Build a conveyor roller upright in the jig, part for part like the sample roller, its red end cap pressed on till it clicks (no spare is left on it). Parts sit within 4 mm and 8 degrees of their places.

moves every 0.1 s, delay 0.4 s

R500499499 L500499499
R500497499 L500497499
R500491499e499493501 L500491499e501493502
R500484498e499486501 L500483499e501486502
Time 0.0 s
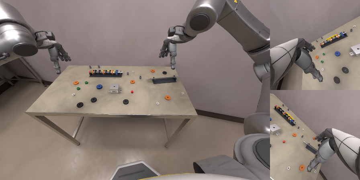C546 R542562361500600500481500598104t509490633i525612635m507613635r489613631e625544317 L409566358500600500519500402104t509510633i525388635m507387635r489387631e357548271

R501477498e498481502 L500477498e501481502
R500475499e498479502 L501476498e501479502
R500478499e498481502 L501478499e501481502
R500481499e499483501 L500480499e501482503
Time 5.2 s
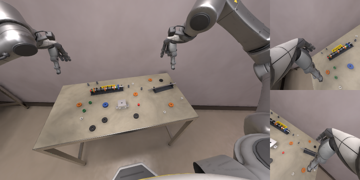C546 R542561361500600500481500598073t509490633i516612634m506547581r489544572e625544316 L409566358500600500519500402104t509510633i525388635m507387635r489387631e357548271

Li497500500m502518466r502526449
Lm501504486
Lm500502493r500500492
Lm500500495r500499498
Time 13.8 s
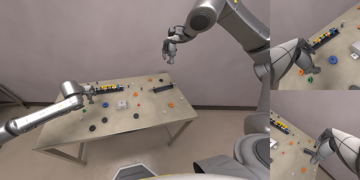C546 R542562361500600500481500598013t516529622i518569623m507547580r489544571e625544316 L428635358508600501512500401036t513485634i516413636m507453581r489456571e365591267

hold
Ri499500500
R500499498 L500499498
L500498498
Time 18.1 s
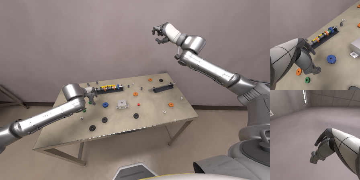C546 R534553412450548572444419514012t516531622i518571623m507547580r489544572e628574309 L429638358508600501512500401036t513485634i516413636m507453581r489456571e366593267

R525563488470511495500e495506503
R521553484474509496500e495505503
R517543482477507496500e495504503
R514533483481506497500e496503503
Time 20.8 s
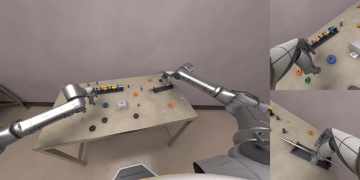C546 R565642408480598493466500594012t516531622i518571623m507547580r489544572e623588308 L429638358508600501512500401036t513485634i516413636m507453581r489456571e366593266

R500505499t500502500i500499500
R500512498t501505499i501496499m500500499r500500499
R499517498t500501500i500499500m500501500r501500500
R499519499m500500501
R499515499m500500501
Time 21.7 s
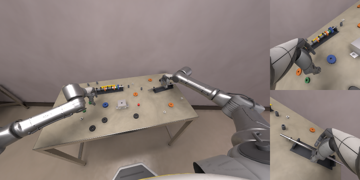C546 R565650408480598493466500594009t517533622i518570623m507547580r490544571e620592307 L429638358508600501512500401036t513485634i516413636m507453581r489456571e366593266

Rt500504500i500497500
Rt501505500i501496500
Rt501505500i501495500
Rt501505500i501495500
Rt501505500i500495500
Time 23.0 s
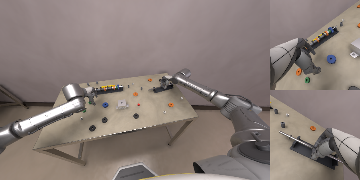C546 R565652408480598493466500594000t518542623i519564624m507547580r489544571e620593307 L429638358508600501512500401036t513485634i516413636m507453581r489456571e366593266

R499497499t503524487i505477486m500500497r500500497
R499495498t503524487m500500497r500500497
R500494499t503524487m500500497r500501497
Rt503525487m500500497r500501497
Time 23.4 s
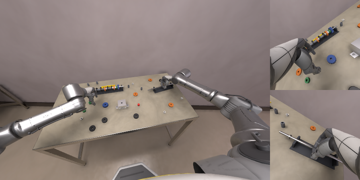C546 R565653408480598493467500594000t518543622i519561623m507547576r489544569e620593307 L429638358508600501512500401036t513485634i516413636m507453581r489456571e366593266

R500497499t503525487m500500497r500501497
Rt503525487m500500497r500501497
Rt503525486m500501498
Rt503525486m500501498r500501498
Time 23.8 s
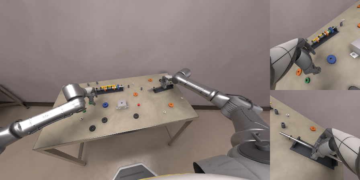C546 R565652408480598493467500594000t518543622i519561623m507547572r489544564e620593307 L429638358508600501512500401036t513485634i516413636m507453581r489456571e366593266

R500494499t503525486m500501499r500501499
R500487499t503525486m500501499
R497480498501499499500t503525486
R493474495502499498500t503525486
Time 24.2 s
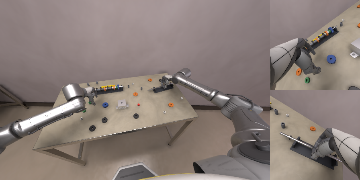C546 R565651408480598493466500594000t518543622i519561623m507547569r489545561e620593307 L429638358508600501512500401036t513485634i516413636m507453581r489456571e366593266

R484474490505497495500t503525486
R474477484508495491500t503525486
R467481480510494488500t503525486
R465482479511493487500t503525486
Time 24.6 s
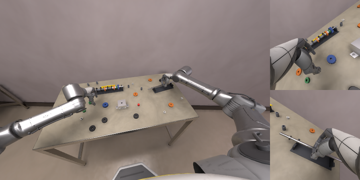C546 R564646407482598494466499594000t518543622i519561623m507549568r489546560e621591307 L429638358508600501512500401036t513485634i516413636m507453581r489456571e366593266

R464483479511493487500t503525486
R464482479511493488500t503525486
R464483479511493488500t503525486
R466484479511494487500t503525486
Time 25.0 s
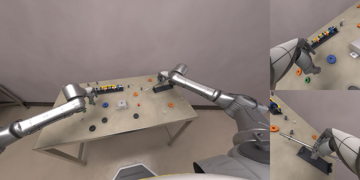C546 R553637401496600506459493591000t518543622i519561623m507549568r489546560e622591306 L429638358508600501512500401036t513485634i516413636m507453581r489456571e366593266

R466484479511494487500t503525486e482505514
R465483479511493487500t503525486e480504516
R465484479511493487500t503525486e477504516
R465484479511493487500t503525486
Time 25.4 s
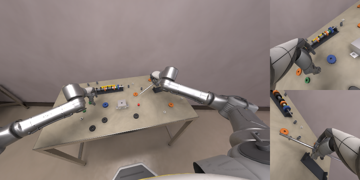C546 R539629393513596524448486584000t518543622i519561623m507549568r489546560e618594308 L429638358508600501512500401036t513485634i516413636m507453581r489456571e366593266

R466482479511493487500t503525486
R466480479511493488500t503525486
R466479479511493488500t503525486
R467479480511494487500t503525486
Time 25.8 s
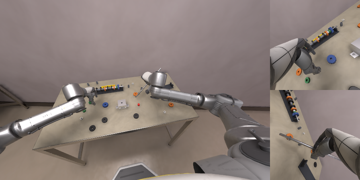C546 R526623386527588540438484577000t518543622i519561623m507549568r489546560e610596314 L429638358508600501512500401036t513485634i516413636m507453581r489456571e366593266

R467480479511494487500t503525486e464494520
R467481479511494487500t503525486e464492519
R467485480511493487500t503525486e463494516
R467492480511493487500t503525486e463496512
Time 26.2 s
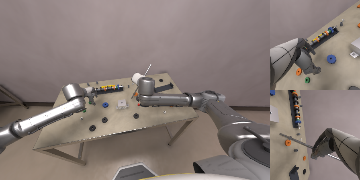C546 R510613377538571560426484566000t518543622i519561623m507549568r489546560e597597321 L429638358508600501512500401036t513485634i516413636m507453581r489456571e366593266

R468497480511494487500t503525486e464497510
R468498480511494487500t503525486
R470499481511494488500t503525486
R472501482510494489500t503525486
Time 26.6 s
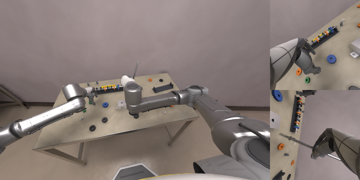C546 R497606370543554573418488557000t518543622i519561623m507549568r489546560e581595329 L429638358508600501512500401036t513485634i516413636m507453581r489456571e367593267

R479504486507495492500t503525486 L501499499
R489506492504497496500t503525486
R497505497501499498500t503525486
R500503498t503525486
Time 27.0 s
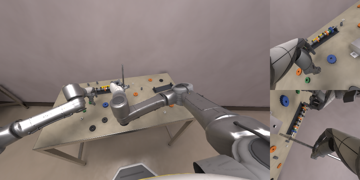C546 R482604361544529585411497546000t518543622i519561623m507549568r489546560e565594333 L429638358508600501512500401036t513485634i516413636m507453581r489456571e367593266

Rt503525486i505478486
Rt503525486
Rt503525485
Rt503525485
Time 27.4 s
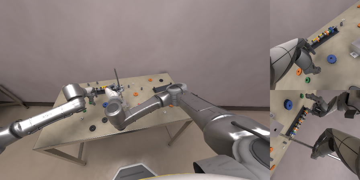C546 R477606359542521588410501543000t518543622i519561623m507549568r489546560e559595333 L429638358508600501512500401036t513485634i516413636m507453581r489456571e367593266

Rt503525485
Rt503525486
R502499499t503525486
R503499499501500500500t503525486
Rt503525486
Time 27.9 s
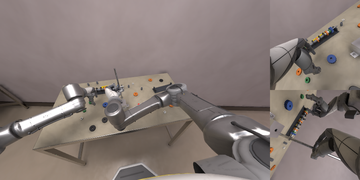C546 R477607358542521588410501543000t518543622i519561623m507549568r489546560e559595332 L429638358508600501512500401036t513485634i516413636m507453581r489456571e367593266

Rt503525486
Rt503525486
Rt503525486
R501499499t503525486
R500500498t503525486e499497502
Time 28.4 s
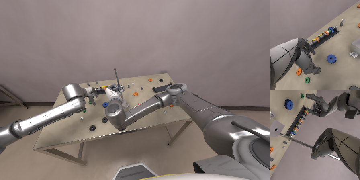C546 R477607358542521588410500543000t518543622i519561623m507549568r489546560e559595332 L429638358508600501512500401036t513485634i516413636m507453581r489456571e367593266

R499501497t503525486
R497502496t503525486
R496504495t503525486
R497503495t503525486
R499502496t503525486
R500502497t503525486
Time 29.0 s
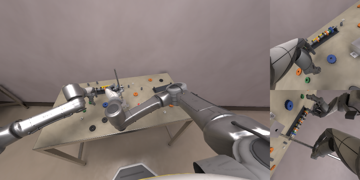C546 R477607358542521588410500543000t518543622i519561623m507549568r489546560e558594333 L429638358508600501512500401036t513485634i516413636m507453581r489456571e367593266

R500502499t503525486
R501503499t503525486i505478487
R502504499499500501500t503525486
R504504501498500502500t503525486
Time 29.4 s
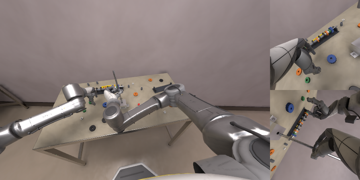C546 R475609357542521588410500543000t518543622i519561623m507549568r489546560e556596332 L429638358508600501512500401036t513485634i516413636m507453581r489456571e367593266

R505503503498500503500t503525486
R504506502498500503500t503525486
R503509501t503525486
R502512500t503525486
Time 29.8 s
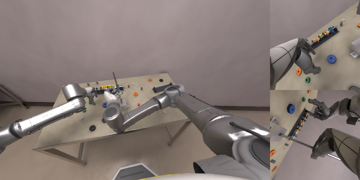C546 R475611356542521588410500543000t518543622i519561623m507549568r489546560e556597331 L429638358508600501512500401036t513485634i516413636m507453581r489456571e367593266

R502514500t503525486
R501512499t503525485
R501510499t503525485e502502499
R500506499t503525485e501499501
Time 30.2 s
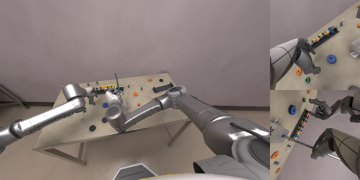C546 R476614358541525587410498543000t518543622i519561623m507549568r489546560e559599330 L429638358508600501512500401036t513485634i516413636m507453581r489456571e367593266

Rt503525485
Rt503526485
Rt503526485
R500502499t502520490i504483491
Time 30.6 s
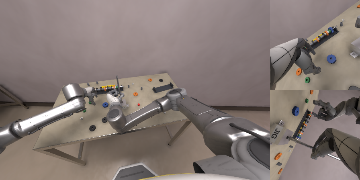C546 R476619358541525588410498543000t518543622i519561623m507549568r489546560e559601330 L429638358508600501512500401036t513485634i516413636m507453581r489456571e366593267

Rt500507497i501494497
Rt500499500i500501500
hold
Rt500499500i500501500
Ri500501500
